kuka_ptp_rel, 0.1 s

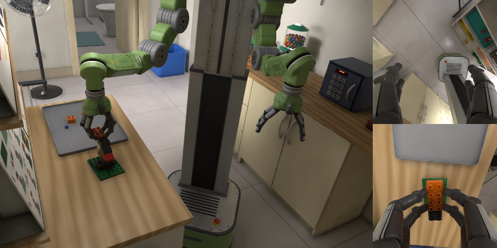R joints 18 -3 40 66 133 130 -25, 485 -329 128, -1 0 -100, -77 64 1, 25, tips 19 -20 146, 18 21 146, -18 21 146, -18 -20 146. L joints 19 -39 63 91 66 -155 137, 354 292 204, 0 0 -100, 0 -100 0, 126, tips 18 74 147, 18 -74 147, -18 -74 147, -18 74 147. Torso joints 841. Base. Camera 1341 169 781, -83 -18 -53, -25 96 7

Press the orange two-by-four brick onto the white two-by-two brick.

R: PTP_REL {A1 0.02, A2 0.13, A3 -0.30, A4 -0.07, A5 0.25, A6 -0.39, A7 0.23}
R: GRIP(10.1)
